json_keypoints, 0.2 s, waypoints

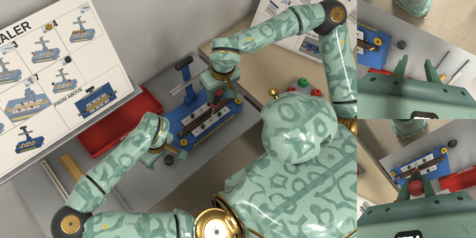R 408 -25 231, 1 0 -100, 9 100 0, 29. L 359 231 142, 1 0 -100, -28 96 0, 44. Base. Camera 1 392 1096, 41 -27 -87, -55 -83 1
{"right": {"points": [407.1, -25.5, 350.9, 406.4, -49.5, 230.8, 410.6, -1.1, 231.0]}, "left": {"points": [358.1, 230.4, 262.3, 349.7, 261.3, 142.3, 367.9, 200.0, 142.3]}, "base": [0.0, 0.0, 0.000]}

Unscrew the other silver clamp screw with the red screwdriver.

{"right": {"points": [407.7, -25.3, 352.4, 407.9, -35.3, 232.4, 410.2, -15.0, 232.5]}, "left": {"points": [358.4, 230.4, 262.2, 349.9, 261.4, 142.2, 368.1, 200.0, 142.2]}, "base": [0.1, -0.1, 0.000]}
